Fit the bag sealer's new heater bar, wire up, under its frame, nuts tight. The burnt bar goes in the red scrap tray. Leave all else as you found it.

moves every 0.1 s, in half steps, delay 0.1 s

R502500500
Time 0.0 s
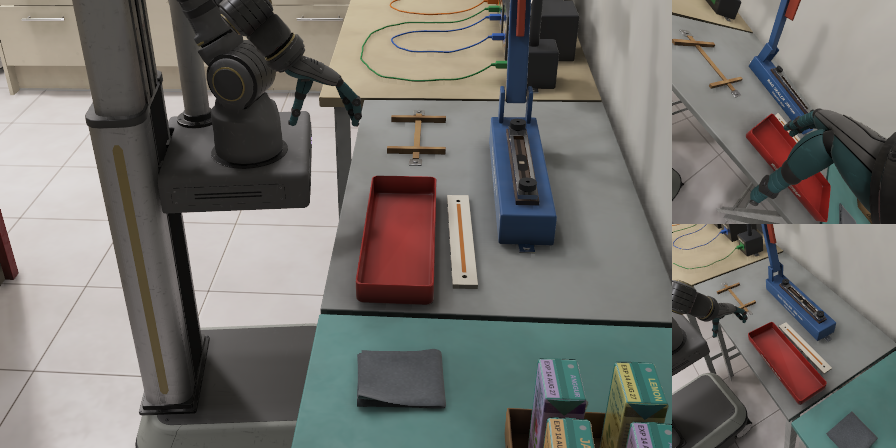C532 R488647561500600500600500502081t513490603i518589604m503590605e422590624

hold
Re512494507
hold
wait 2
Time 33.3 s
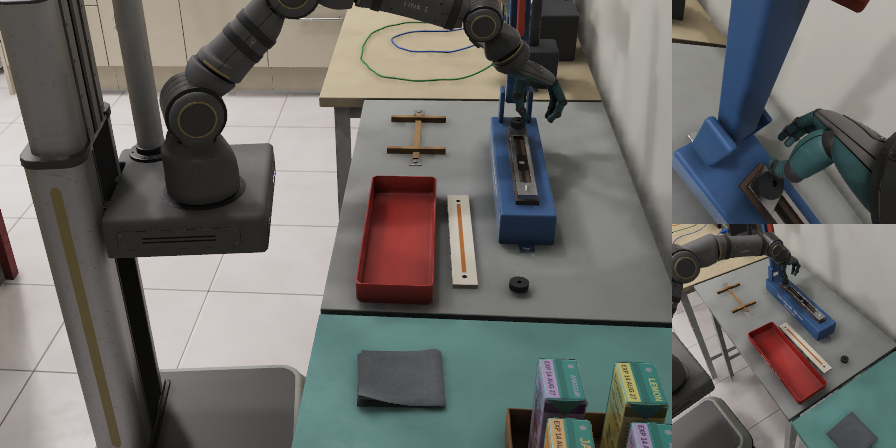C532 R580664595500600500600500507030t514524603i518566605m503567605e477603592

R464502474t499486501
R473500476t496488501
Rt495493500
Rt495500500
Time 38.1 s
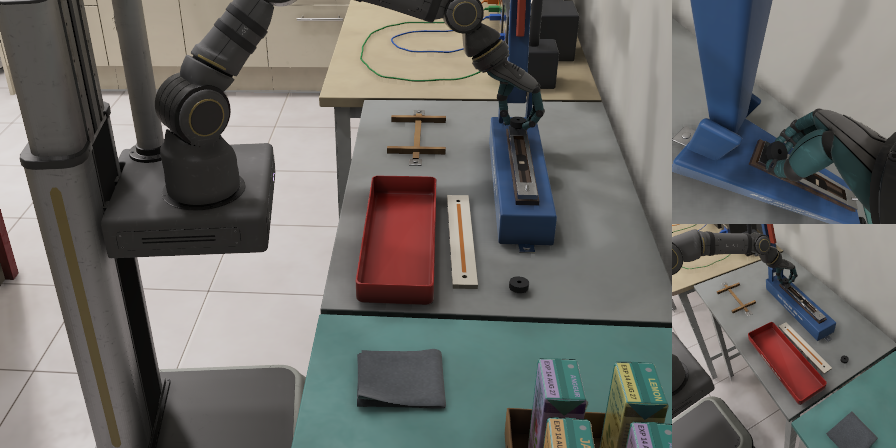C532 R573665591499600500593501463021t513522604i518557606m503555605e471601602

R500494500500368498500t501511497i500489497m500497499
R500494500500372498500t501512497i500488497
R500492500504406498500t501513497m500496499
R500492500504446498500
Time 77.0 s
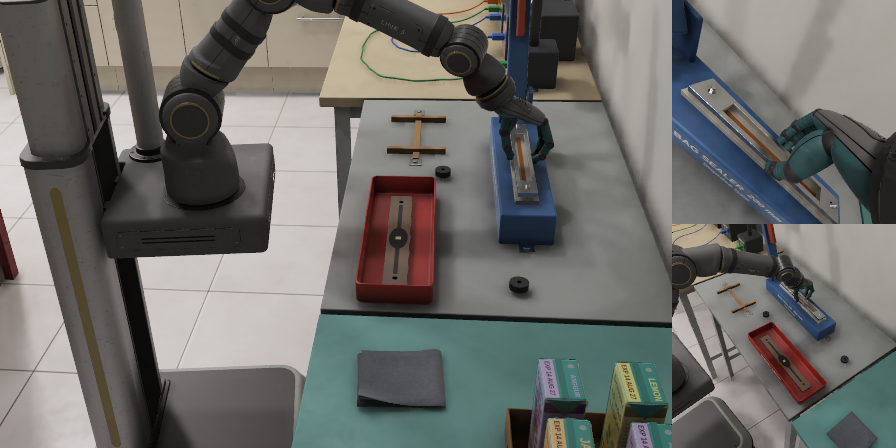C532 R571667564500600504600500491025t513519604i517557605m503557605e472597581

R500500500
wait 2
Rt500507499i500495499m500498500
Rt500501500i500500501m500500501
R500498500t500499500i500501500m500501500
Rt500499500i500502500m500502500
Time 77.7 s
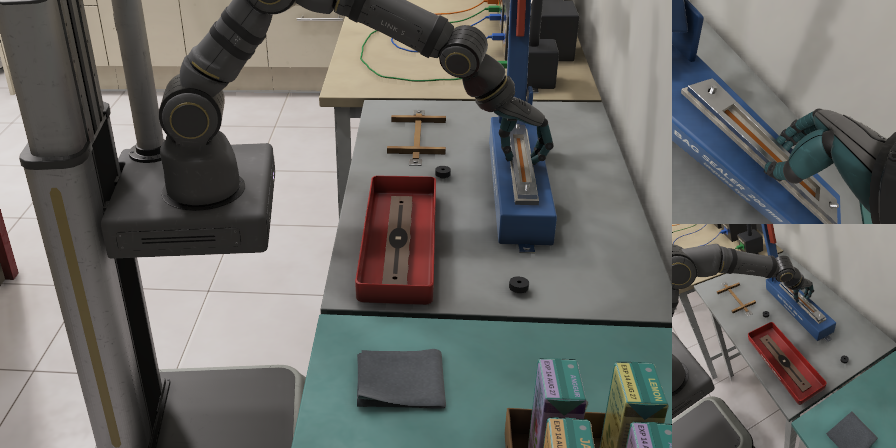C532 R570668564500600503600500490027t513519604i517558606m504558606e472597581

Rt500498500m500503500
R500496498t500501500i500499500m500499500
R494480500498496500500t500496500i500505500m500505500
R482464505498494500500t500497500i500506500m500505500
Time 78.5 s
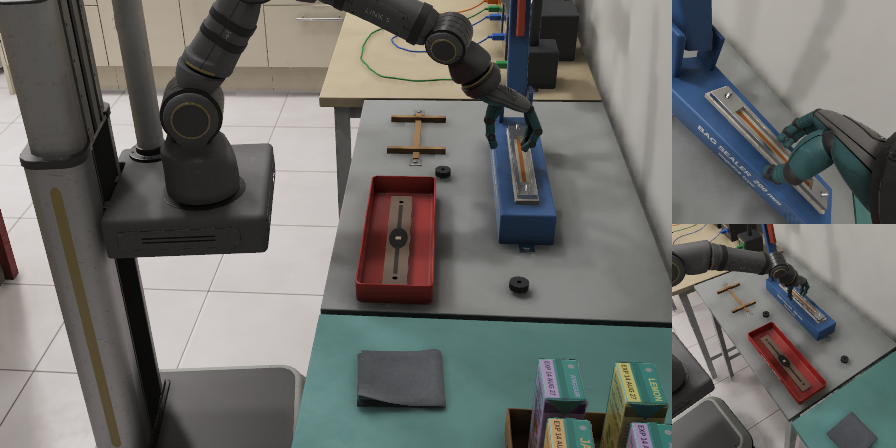C532 R563663567501600502600500495037t513514605i517564606m504564606e466593581

R393520562498490500500t499500500i500500499m500500499
R400530564498490502500t500501500
R417544555498490502500t500500501
R438558542498490502500
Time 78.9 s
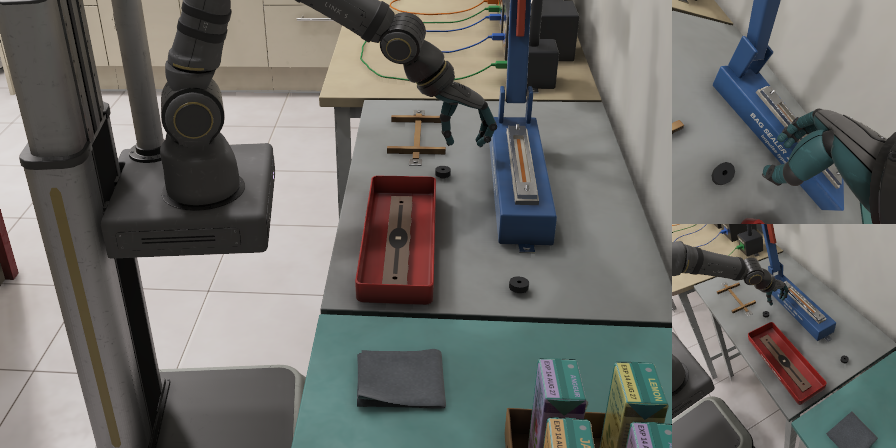C532 R546666577501600501600499500037t512515604i517564605m504564605e451586582

R463562526498490502500
R483558511498490502500
R494540502
hold
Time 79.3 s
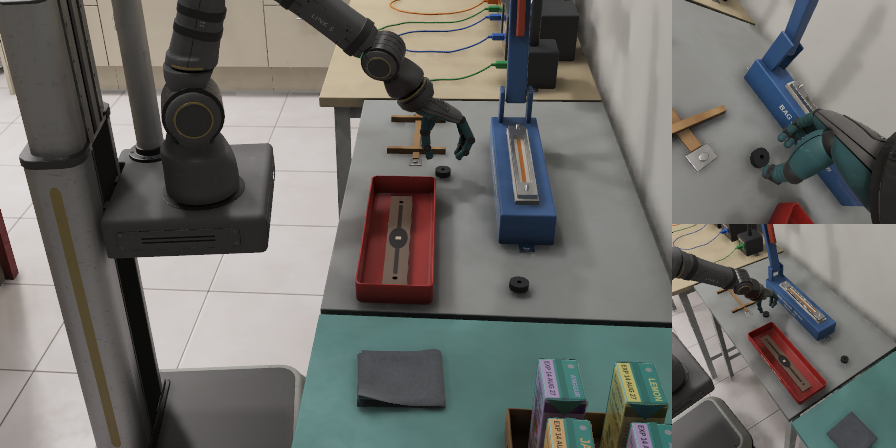C532 R540674581500600500600500505037t513514605i517564605m504564605e448585582

Rt500500499
hold
R500500500
hold
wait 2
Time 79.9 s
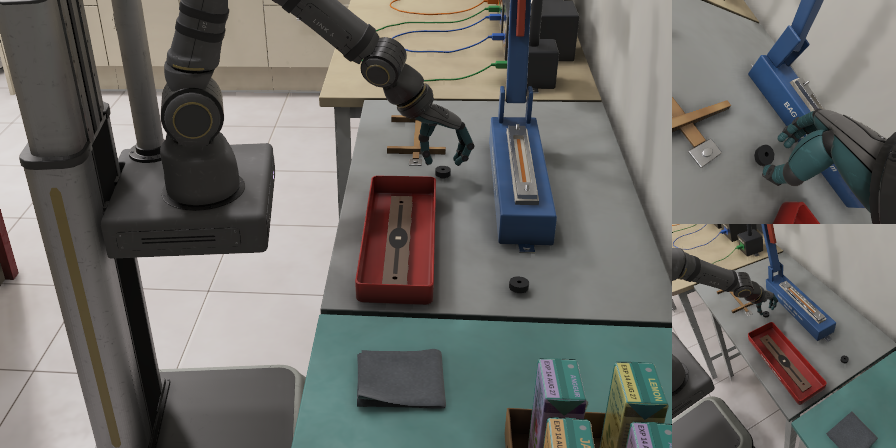C532 R539677581500600500600500507037t513514604i517564605m504564605e449586582

R500508502
R500516506
R500526506
R500528504
R500524502
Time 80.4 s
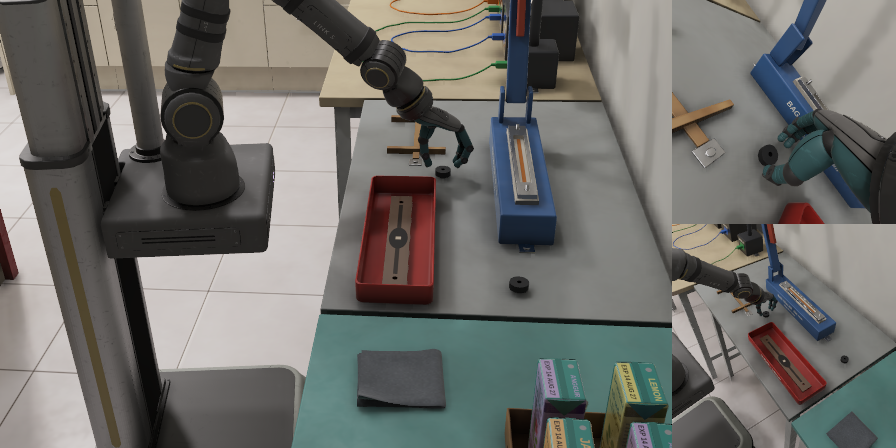C532 R539679582500600500600500507037t513514604i517564605m504564605e450586582

R500518500t500502500i500498500m500498500
R500512500t500504500i500496500m500496500
R500508500t500504500
Rt500504500i500496500m500496500
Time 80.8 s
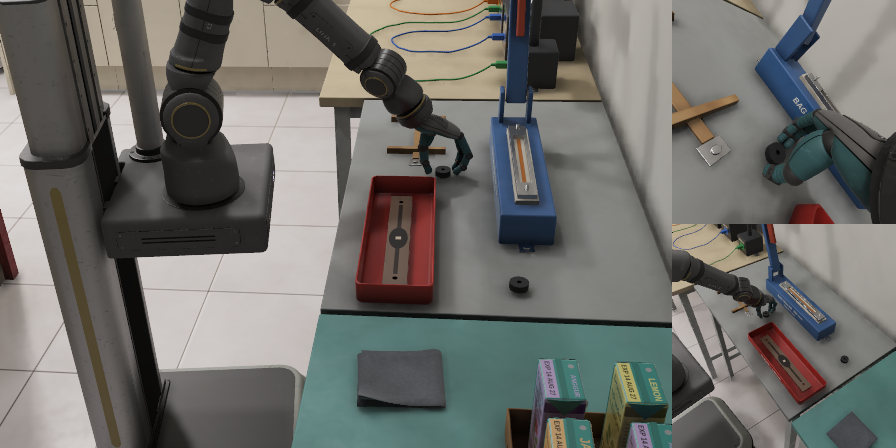C532 R539682582500600500600500507036t513515604i517563605m504563605e452587582

Rt500503500i500496500m500496500
R502500498t500503500i500496500m500496500
Rt500503500i500496500m500496500
Rt500503500i500496500m500496500
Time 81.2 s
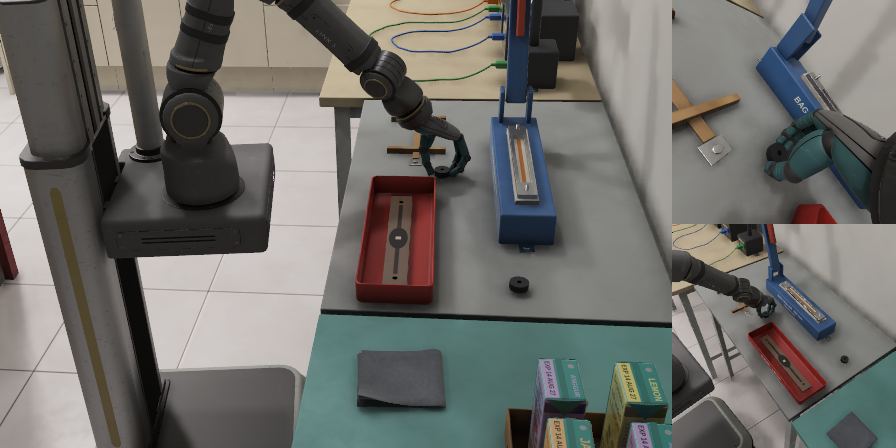C532 R539683582500600500600500507026t513519604i517558605m504558605e453587582

Rt500499500i500501500m500496500
Rt500501500i501500500m500501500
Rt500506499i500497499m500500499
R506486502t501512497i500493498m500499499
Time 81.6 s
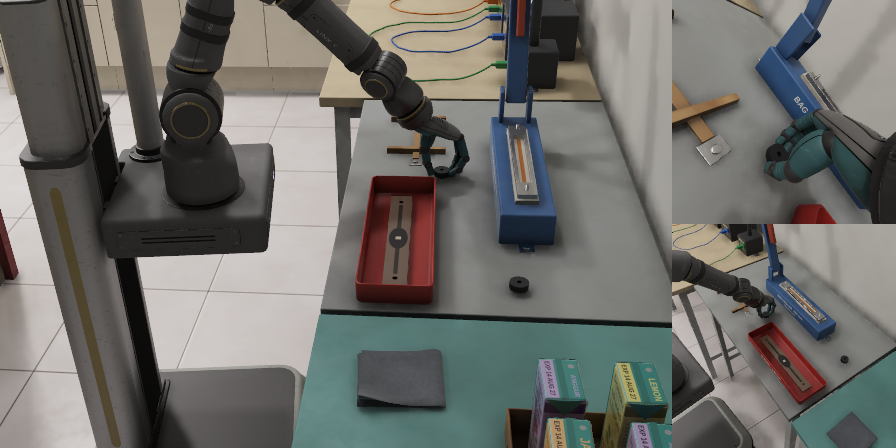C532 R539683582500600500600500507024t513519604i518557605m504555605e453587582

R514464505t500507498i500495499
R537438514t501507498m500497499
R564420524t500507499i499495499
R592414533e532514530
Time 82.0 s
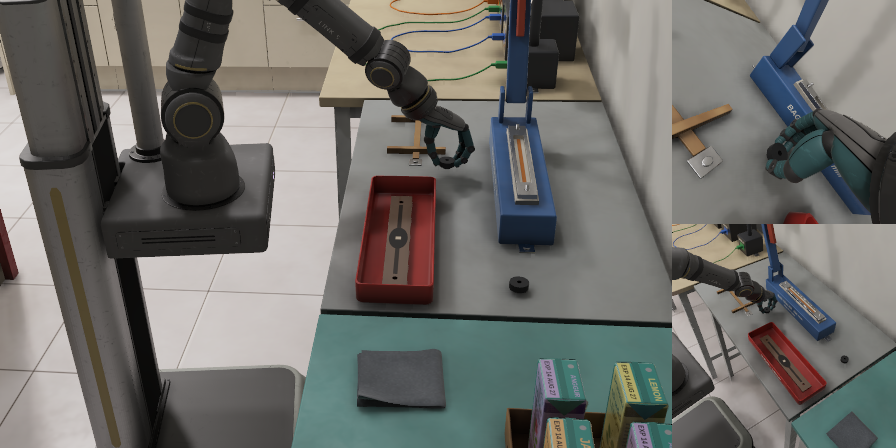C532 R542677584500600500600500507021t513522604i518556605m504556605e452587583

R610416536t501508498i499494498m500496499e554524535
R618426533t501509498e570534534
R618440525t501510498i500493499e578540527
R603460518t501511497i500493498m500496499e575544520
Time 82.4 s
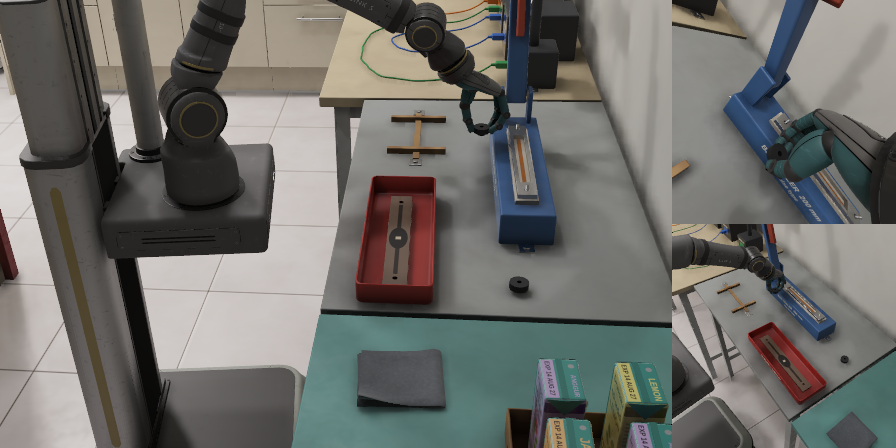C532 R559664589499600500600501507021t513522604i517555605m503555605e458590588

R585482511t501513497i500492498e565540514
R556498507m500495499e547532507
R532504504e526518504
Re510508501
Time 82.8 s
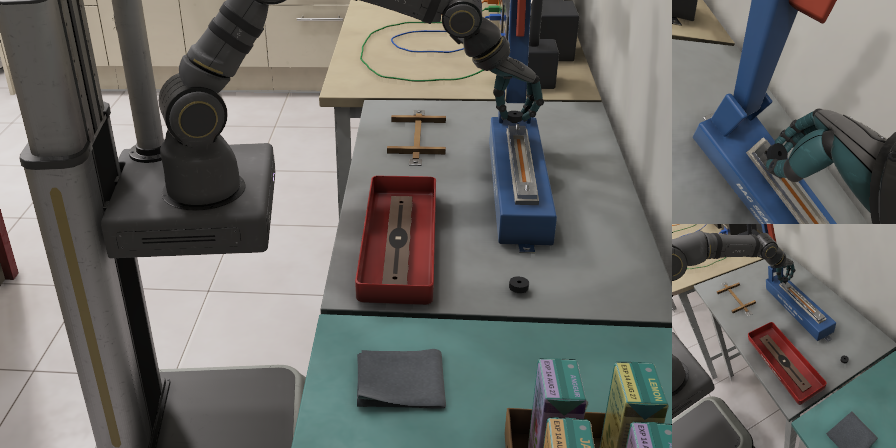C532 R572661591499600499600501507020t513522604i518555605m503555605e470596591

hold
R500498498502500498500
hold
hold
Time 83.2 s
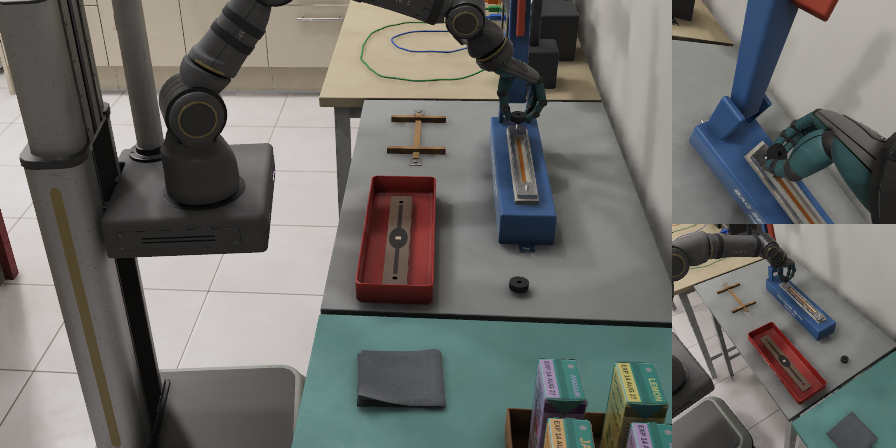C532 R573661591500600500600500507020t513522604i518555605m503555605e471597591

hold
R500500500
R502502500
R502504502
R502508502
R500510502
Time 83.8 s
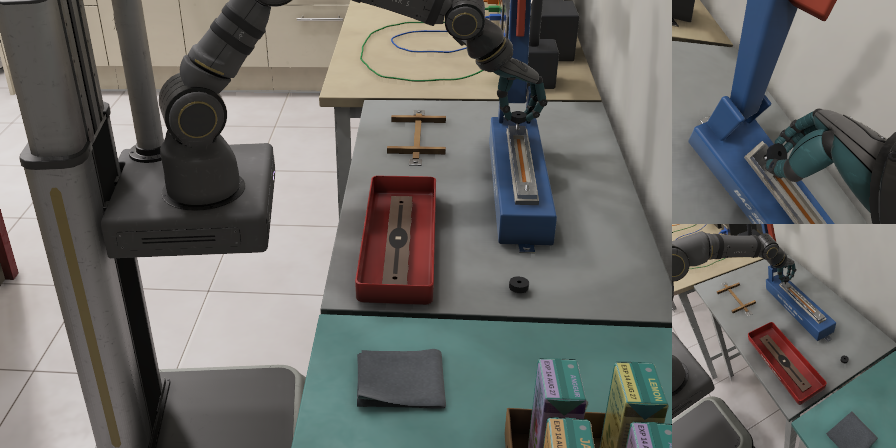C532 R573662592500600500600500507020t513522604i518555605m503555605e471597590

R500512500
R500512500
R500510498
hold
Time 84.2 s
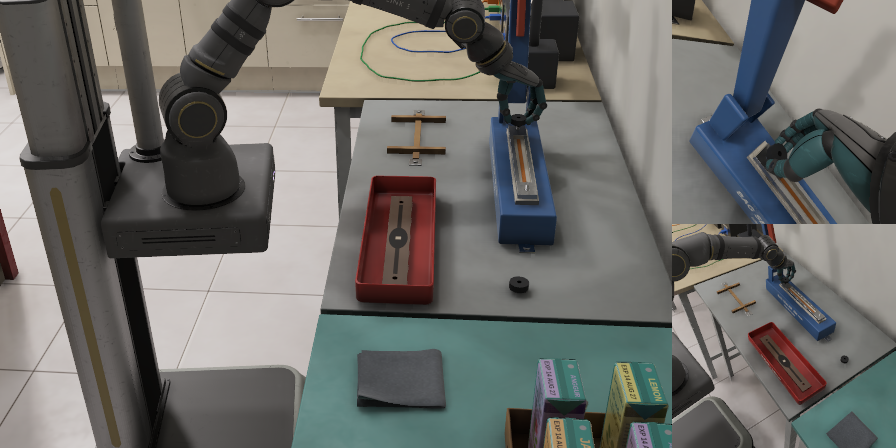C532 R573663592500600500600500507020t513522604i518555605m503555605e471597591

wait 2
Rt500509498i499494499m501496499
R500498498t500503499i500498499m500499499
Rt500499500i500501500m500501500
Rt500499500i500501500m500501500
Rt500498500i500502500m500502500
R504498500t500498500i500502500m500503500
R517500509t500495500i500506500m500507500
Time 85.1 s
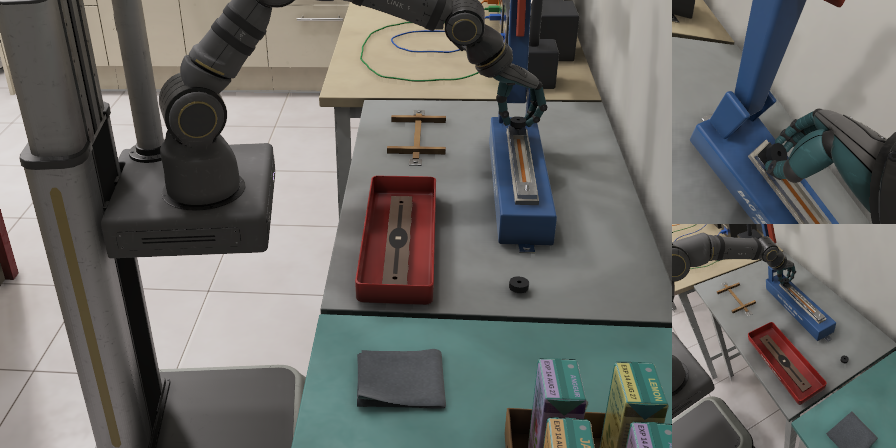C532 R573664592500600500600500507024t513520604i518557605m503556605e471598591

R529502518t500492500i500509500m500509500
R535502522t500493500
R537502518t500496500
R537500508t501500500
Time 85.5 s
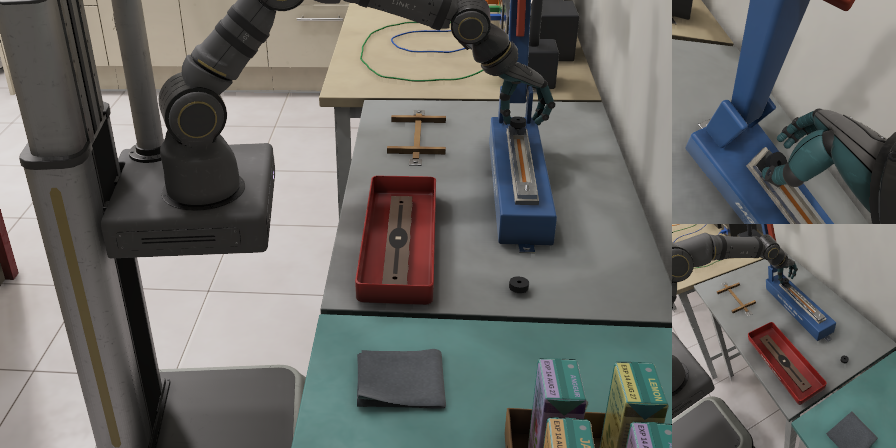C532 R576664594500600500600500507043t512510604i518565605m503565605e474600592

R534500498t501504500
R531500484t500507500
R524500473t497509500
R512500465t495510500
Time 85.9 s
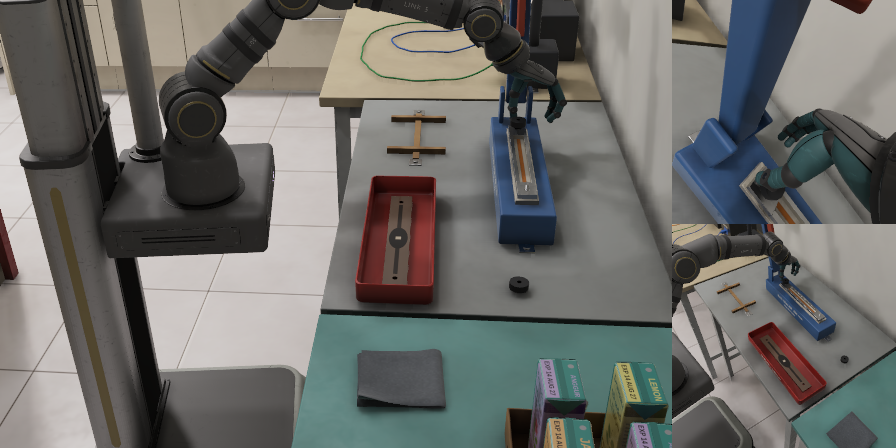C532 R581664595500600500600500507049t517505604i518566605m503566605e479604592

R502500460t491510499
R488500461t489508499
R478500465t487501500
R467502482t488494500
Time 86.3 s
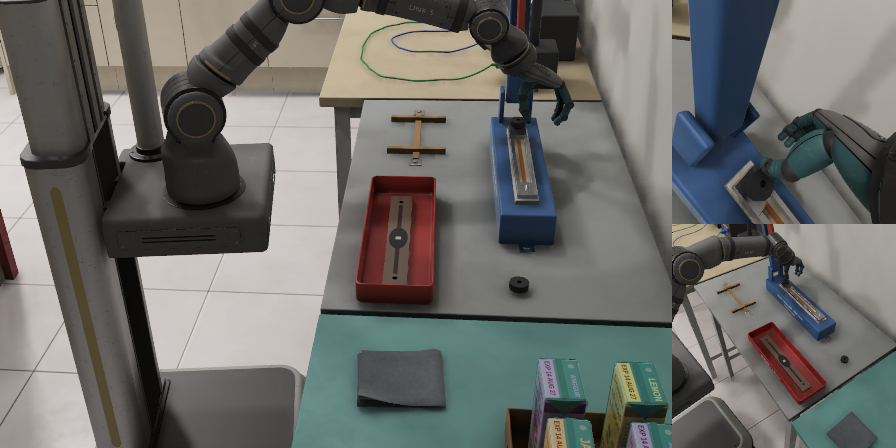C532 R583664591500600500600500506033t519521603i518566605m503566605e480605590

R464502498t491490501
R469502514t495489501
R477500523t499490501
R490500529t502493501
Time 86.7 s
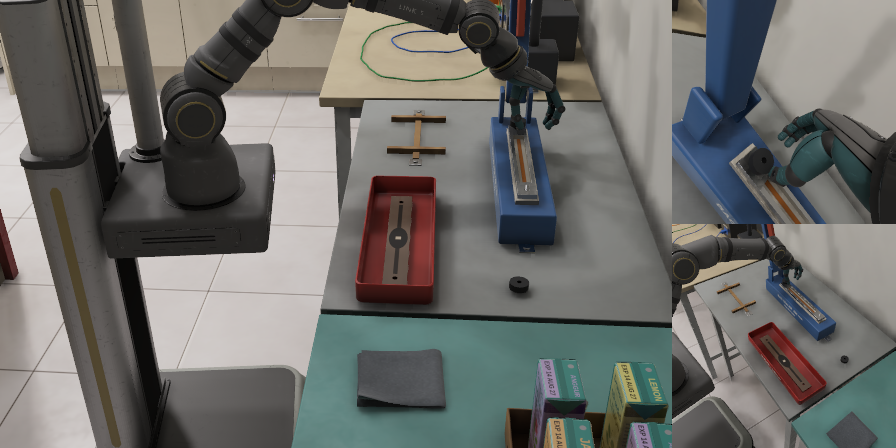C532 R578664589500600500600500507039t506515604i518566605m503566605e476601589

R500500532t505495501
R514500527t506498501
R523500521t507501500
R531500510t508504500
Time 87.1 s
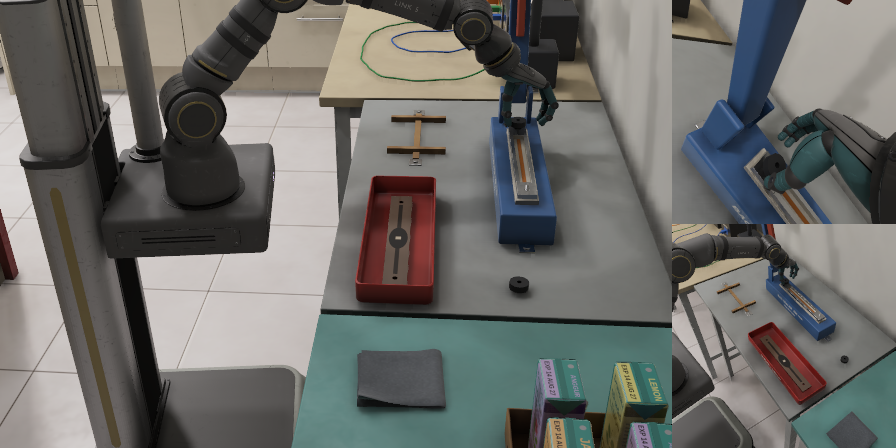C532 R577664594500600500600500507048t506506604i518566605m503566605e475600591

R534500498t507507500
R531500484500500500500t505510500
R525498475t501512500
R514498465t497512500
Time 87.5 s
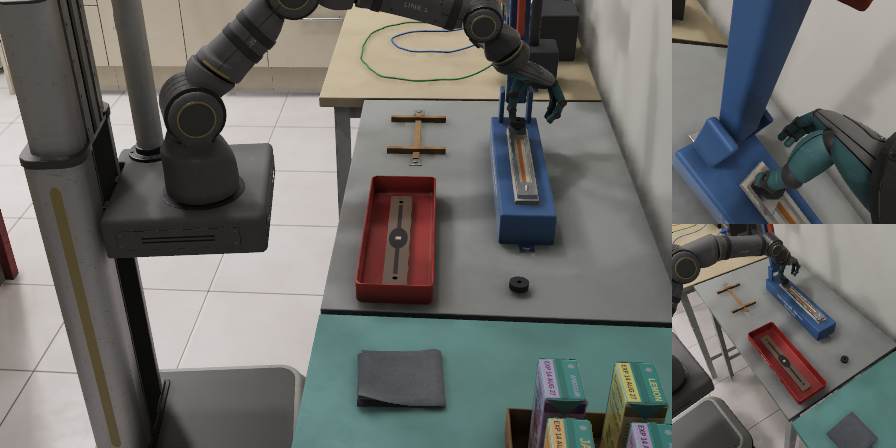C532 R581664595500600500600500507050t518504604i518566605m503566605e479604592

R502500460t493510500
R488500461
R476502467t489500500
R469502482t489494501
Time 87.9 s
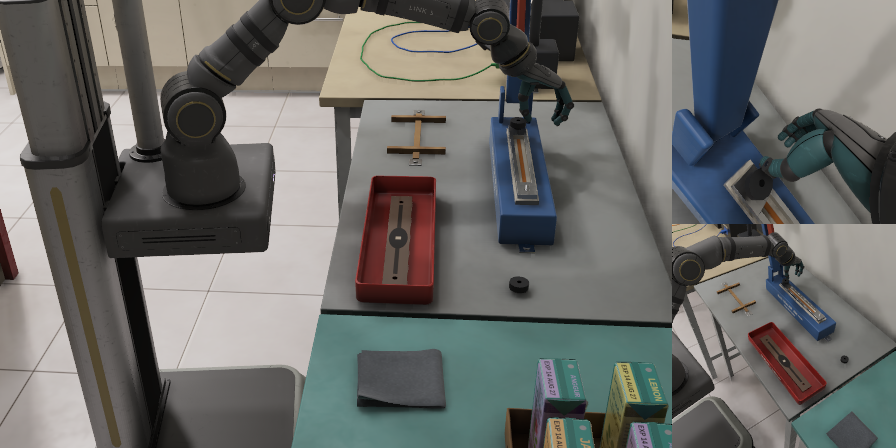C532 R583664591500600500600500507032t520521603i518566605m503566605e480605590

R466504496t491489501
R469502512t495486501
R475502523t499486501
R488500531t502487501
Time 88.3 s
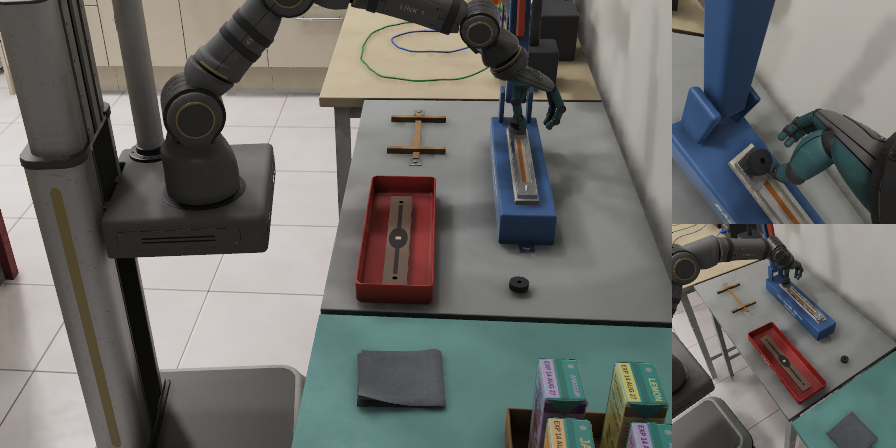C532 R578664589500600500600500507035t507519603i518566605m503566605e476601589

R500500532t505491501
R514500529t507496501
R523500521t506499500
R529500508t505503500
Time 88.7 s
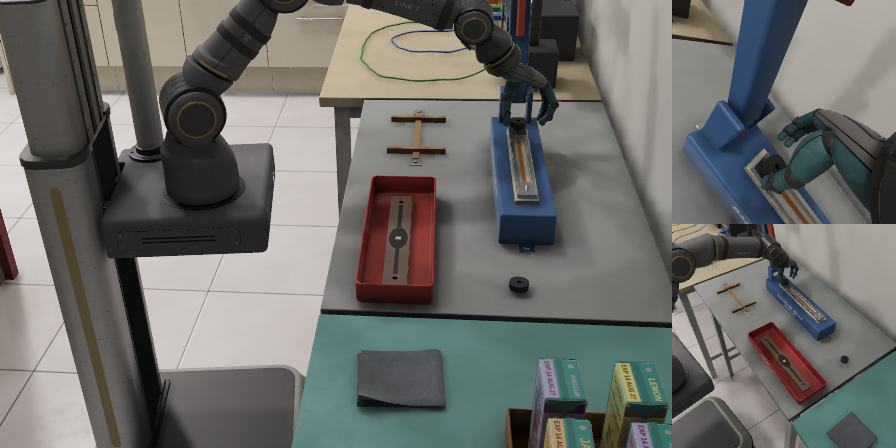C532 R577664593500600500600500507049t508505604i518566605m503566605e475600591

R532500496t503505500
R529500484t502508500
R525500475t500511500
R512500465t496512500
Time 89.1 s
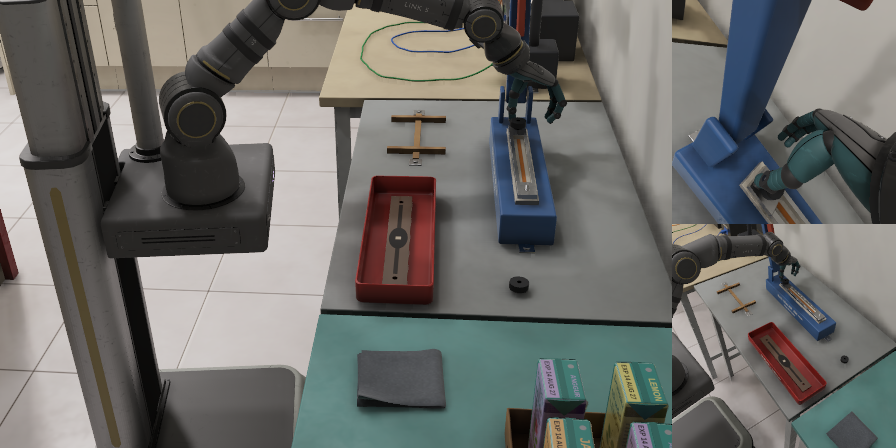C532 R581664595500600500600500507052t517502604i518566605m503566605e479604592

R502500460t493511500
R488500461t491509500
R478500463t487503500
R467502480t486496500
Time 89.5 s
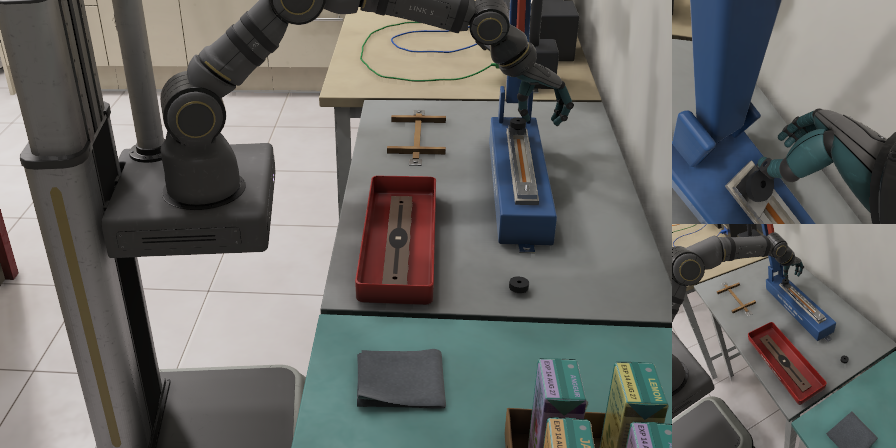C532 R583664591500600500600500506034t522520603i518566605m503566605e480605590

R464504494t488490501
R467504510t493487501
R475502521t498486501
R488500529t502487501
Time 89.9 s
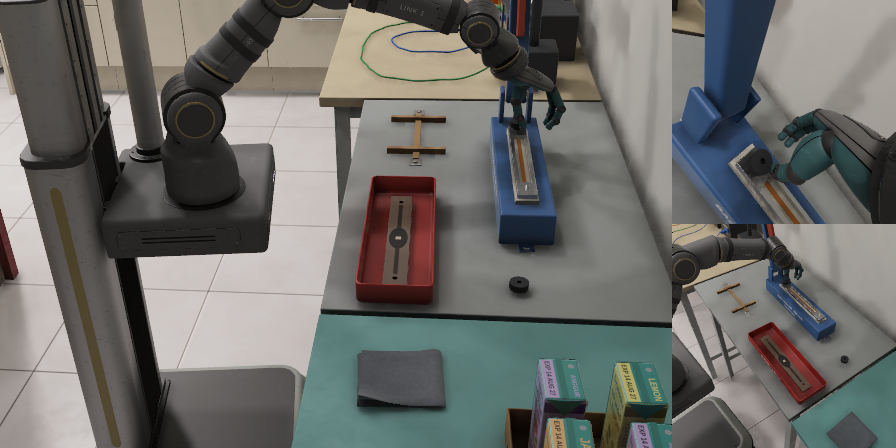C532 R578664589500600500600500507034t506519603i518566605m503566605e476601589

R500500532t505490501
R512500529t507494501
R523500523t507499501
R529500510t507503501
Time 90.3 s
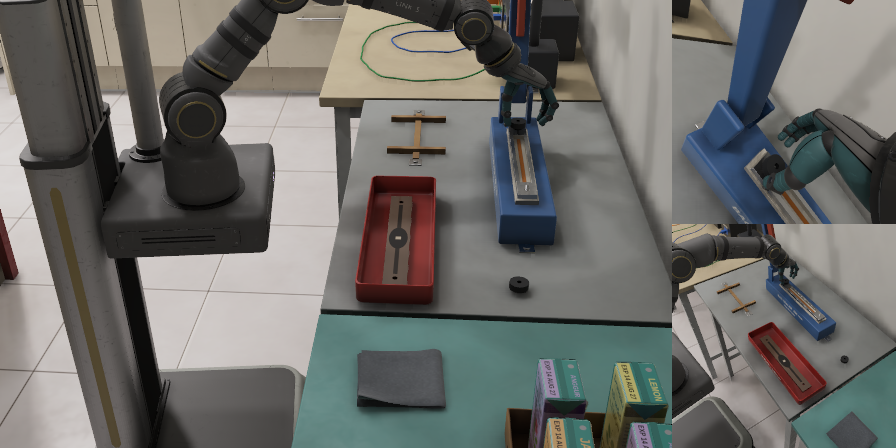C532 R577664594500600500600500507050t507504604i518566605m503566605e475600591

R532500498t505506500
R529500484t503509500
R524500473t500511500
R512500465t497511500
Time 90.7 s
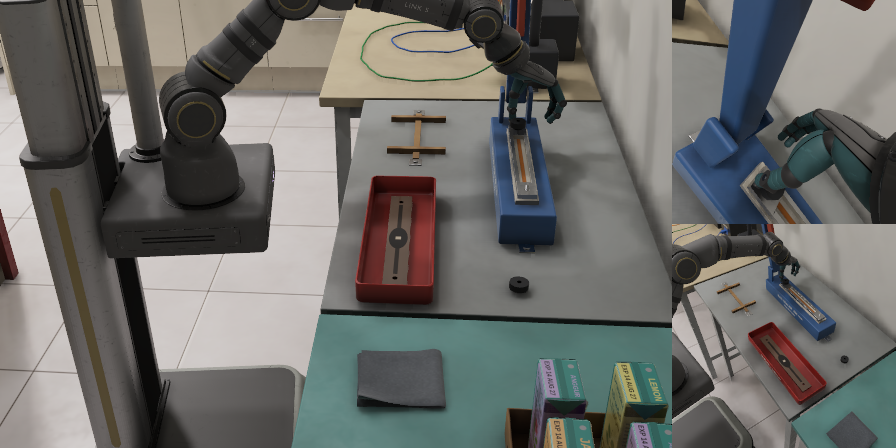C532 R581665595500600500600500507051t517503604i518566605m503566605e479604591

R500500460t493511500
R488500459t489509500
R478502463t486504500
R469502478t487495500
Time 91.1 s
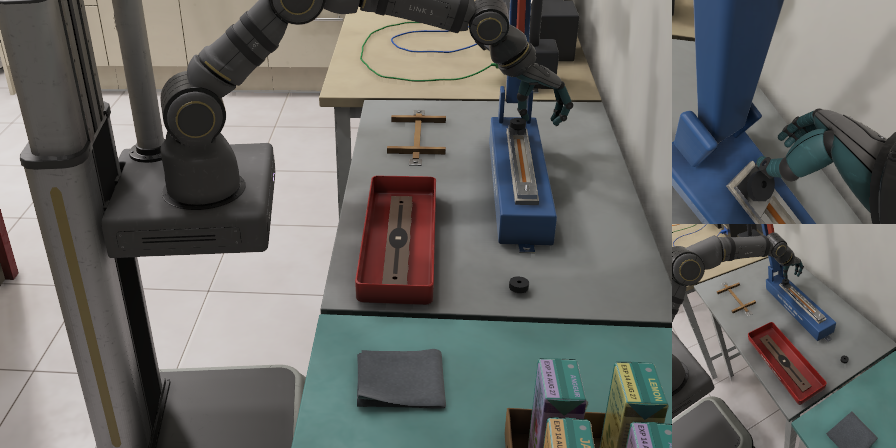C532 R583664591500600500600500506033t523520604i518566605m503566605e480605590

R464502496t489490500
R461502510t493487501e469474512
R459502520t497486501
R469500518t501488501
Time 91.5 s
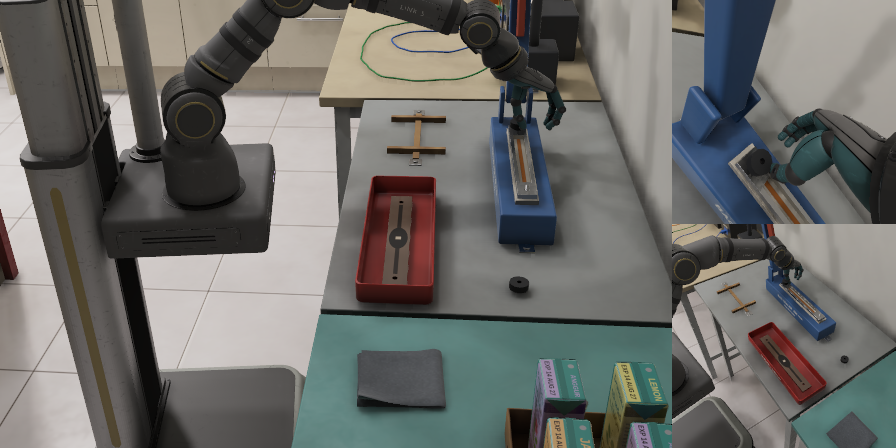C532 R578664589500600500600500507035t506519603i518566605m503566605e476601589

Rt504492501
R494500502t506500501
Rt505503500
Rt504504500
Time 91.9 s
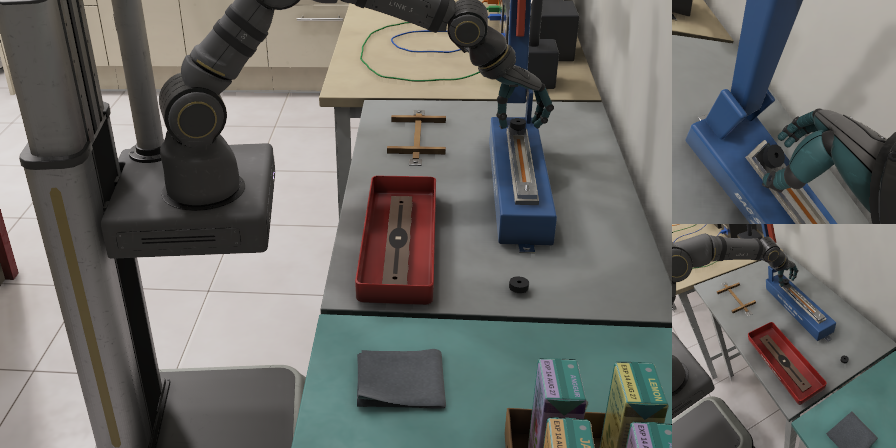C532 R574665591500600500600500507046t509508604i518566605m503566605e473599591

hold
hold
R511498509
R521500519
R529500524
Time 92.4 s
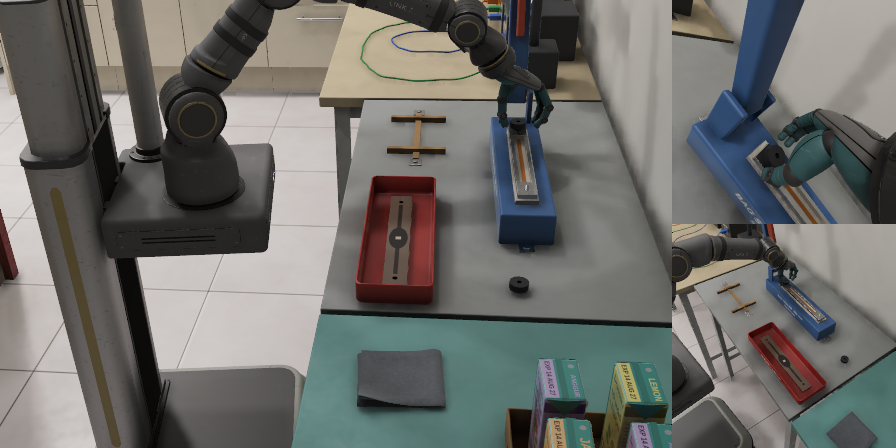C532 R575665592500600500600500507042t512511604i518566605m503566605e473599591

R533502520
R535500510t501504500
R534500498
R531500482t499508500
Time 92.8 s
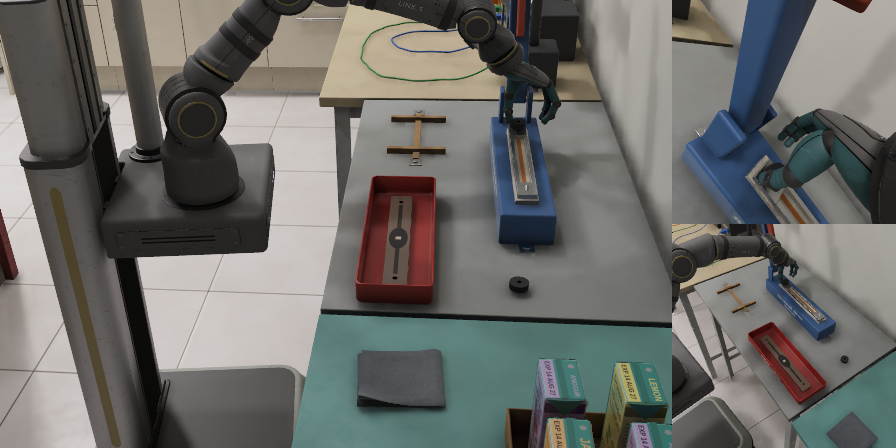C532 R579665595500600500600500507048t514506604i518566605m503566605e477602592

R524500473t497510500
R512500463
R504498460500498498500t491509499
R500488462500484500500t488504499
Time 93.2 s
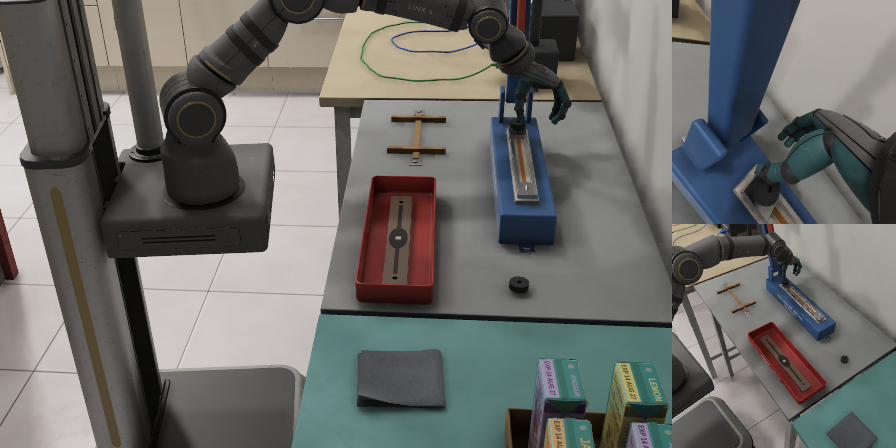C532 R583664594500600500600500507040t521514605i518566605m503566605e480605591

R495476476500466500500t488498500
R464476496500454500500t492495500
R435484512500448500500t500494501
R431506516500446500500t504495501
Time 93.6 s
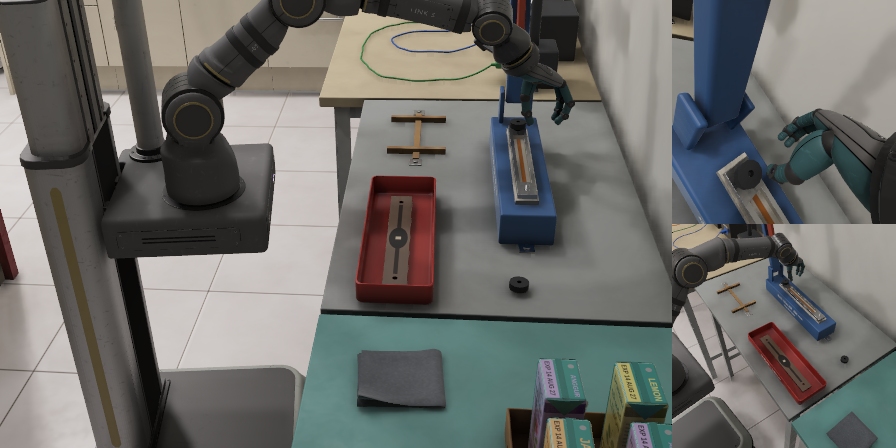C532 R582662589500600500598500520036t508518604i518566605m503566605e480604586

R451522513500446500500
R478528505500446500500t503498500
R492520500500446500500t501504500i500497500m500497500
R498510498500442500500t501506500i500495500m500495500
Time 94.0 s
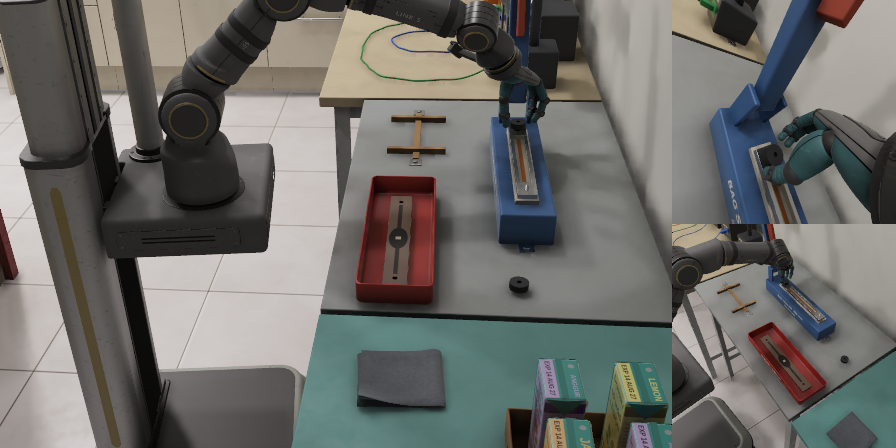C532 R573664592500600500588500547041t512513605i518566605m503566605e475600581

R498502498502440500500m500495500
R500500498502452500500t500505500i500495500m500495500
Rt500505500i500495500m500495500
Rt500505500i500495500m500495500
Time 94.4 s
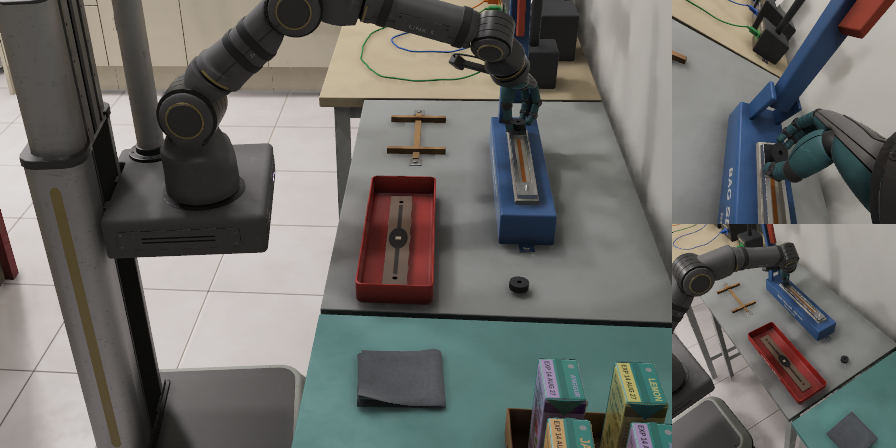C532 R573665592500600500569500572030t513518605i518561605m503561605e480605576

Rt500505500i500495500m500495500
Rt500500499i500495500m500495500
Rt500502499i500499500m500499500
Rt502520493i499488496m500494497
Rt504534486i499480492m501490495
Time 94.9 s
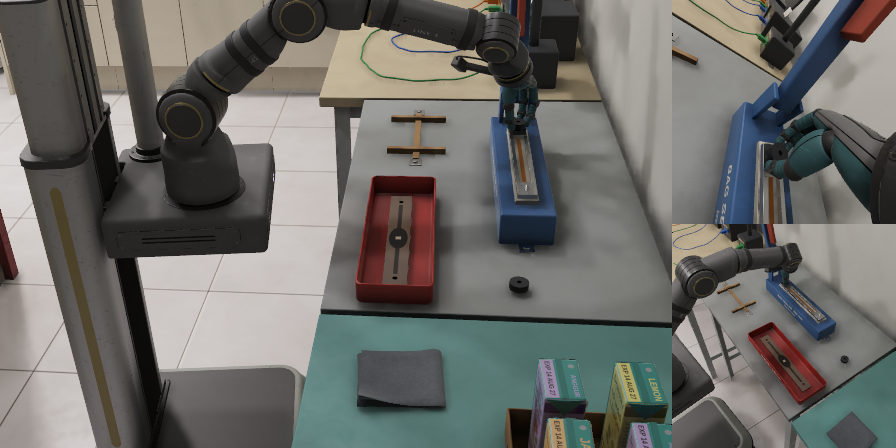C532 R573665592500600500565500576023t513521605i518556606m503556606e481606575

R500498500500514500500
R500498500500538500500t503528488i499482493
R500498502500562500500t503526490i498484494m500492497
R500498500500578500500t503524491i498485495m500493498
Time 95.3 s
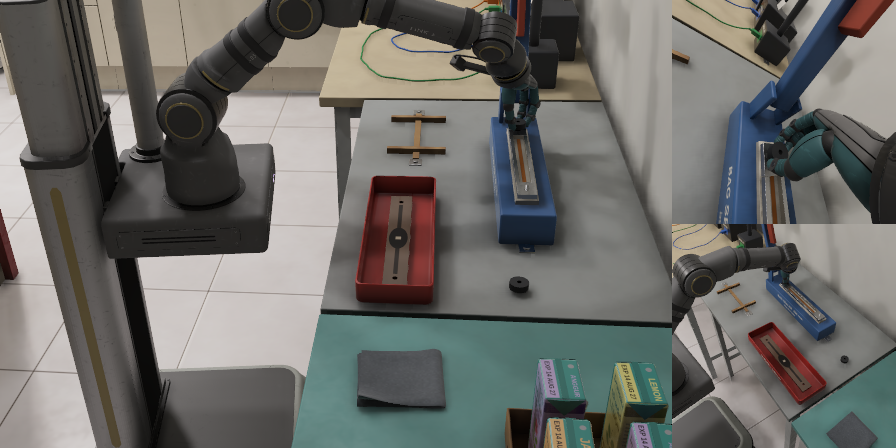C532 R573666591500600500573500568019t512524604i519555605m504555605e480605576

R500498500500584500500i498486495
R500498500500586500500t504523492
R502500500500584500500t505522492i498487495m500493497
R502500500500584500500t505521493i499487496
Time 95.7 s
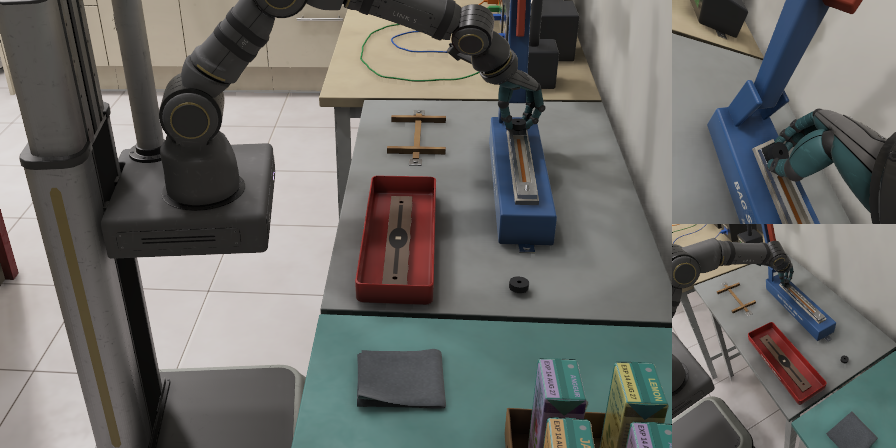C532 R573665592500600500596500529019t511524604i518555605m504555605e474599583

R502500500500584500500
R502500500498586500500e491516593
R502498500498586500500m500494498
R502498500498586500500t503520493
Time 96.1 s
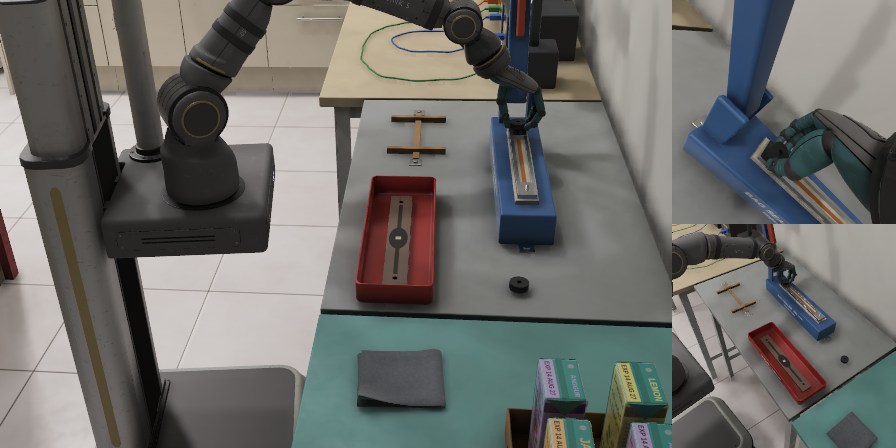C532 R573666592499600501599501484019t513523604i518556605m503555605e471598595

R502498500498572498500
R502498500498546498500
hold
hold
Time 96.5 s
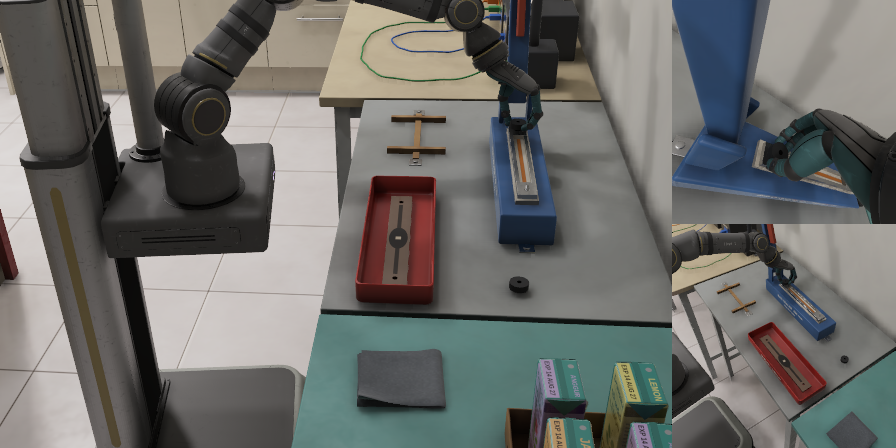C532 R573666592500600500586500450019t512523604i518556605m503555605e472604607

R500498498
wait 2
Rt503515495i499490497m501496498
R500496498500494500500t501505499i500497499m500498499
R500498498502462502500t500499500i500501500m500501500
R500498498502424502500t500499500i500501500m500501500
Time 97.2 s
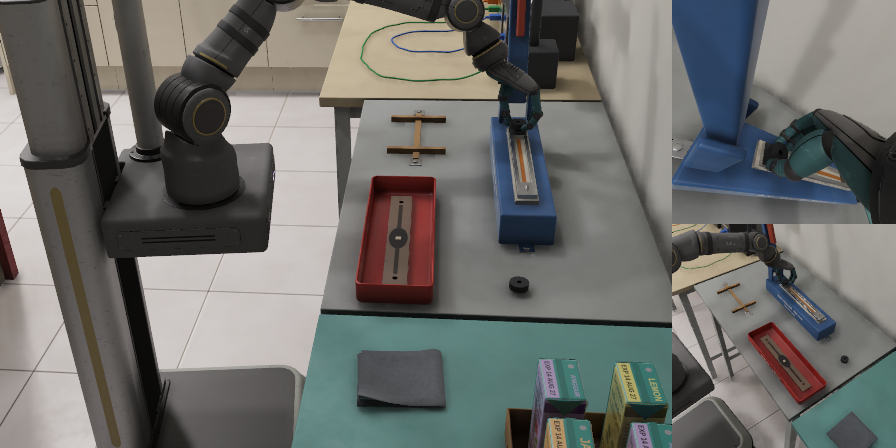C532 R573665592500600500586500449020t513523604i518556605m503555605e472604607

R498500498502392502500t500498500i500502500m500502500
R498498500500378500500t500498500i500502500m500503500
R498496500500374498500t500495500i500504500m500505500
R500494500502374496500t500496500m500505500
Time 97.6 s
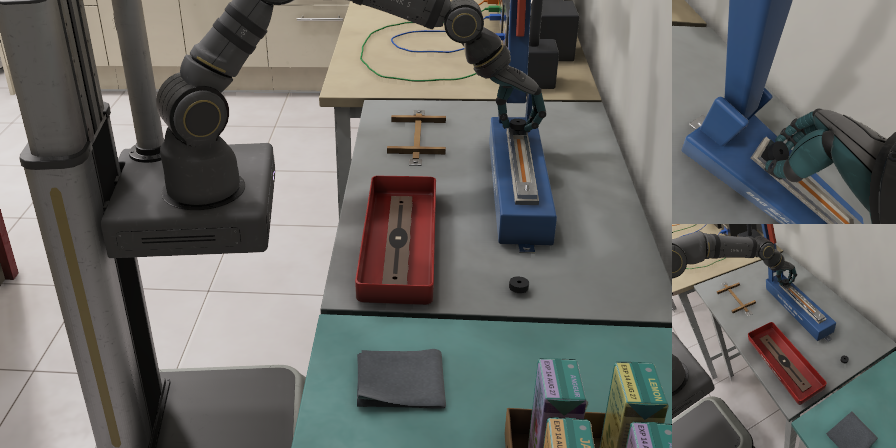C532 R573666592498600500600502494025t513521604i518559605m503558605e472598594

R500494498502372498500i499502500m500503500e543536411
R500496498504378498500t500504500i499496500m501497500
R500498498504410498500t500506500i499494500m501495500
R500500498504448500500i500494500
